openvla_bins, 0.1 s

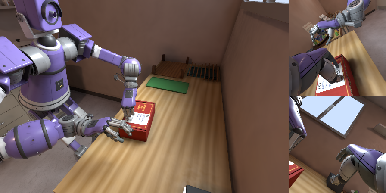R -75 146 491, 83 54 13, 50 -62 -61, 59, tips 15 10 124, 24 84 125, 6 84 125, -10 40 66. L -83 93 667, 3 82 58, 7 -58 81, 16, tips 15 -25 125, 15 -69 126, 7 -43 74, -10 -40 66. Base. Camera 1372, -2 -81 -59

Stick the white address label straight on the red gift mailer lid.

128 128 128 128 128 128 158 128 128 128 128 128 128 128 128 128 128 128 128 128 128 128 128 128 128 41 128 127 128 128 128 128 128 128 128 128 128 128 128 128 128
